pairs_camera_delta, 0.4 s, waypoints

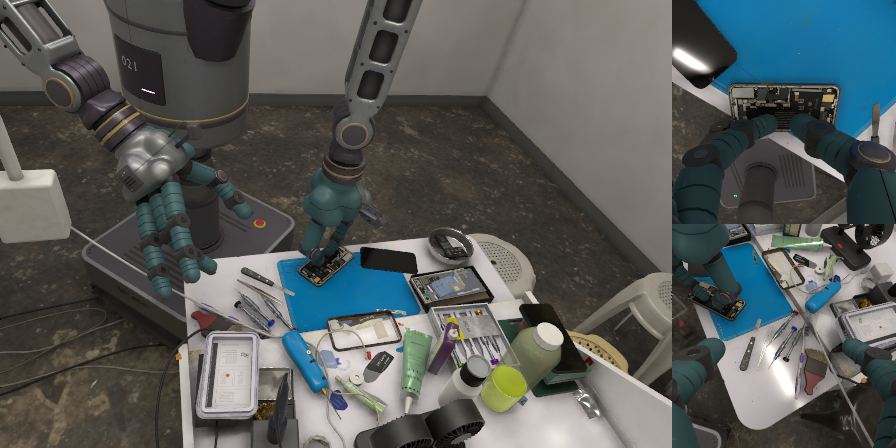R -213 18 863, 61 71 34, -18 54 -82, 149, tips 0 -90 232, 37 164 206, 0 87 234, -37 164 207. L -27 65 1070, -17 72 67, -60 46 -65, 14, tips 0 23 231, 37 -165 206, 0 -20 234, -37 -164 207. Camera 789, 16 -72 -67

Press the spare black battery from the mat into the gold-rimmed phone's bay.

R: position x=+0 y=+0 z=+0 grip=+1 thumb thumb_x=+0 thumb_y=-1 thumb_z=+0 index index_x=+0 index_y=+1 index_z=+0 middle middle_x=+0 middle_y=+0 middle_z=+0 ring ring_x=+0 ring_y=+0 ring_z=+1 | L: position x=-2 y=+6 z=+5 rotation rx=-0.1 ry=+0.2 rz=+0.0 grip=+1 thumb thumb_x=+0 thumb_y=+1 thumb_z=+0 index index_x=+0 index_y=+1 index_z=+0 middle middle_x=+0 middle_y=+0 middle_z=+0 ring ring_x=+0 ring_y=+0 ring_z=+0
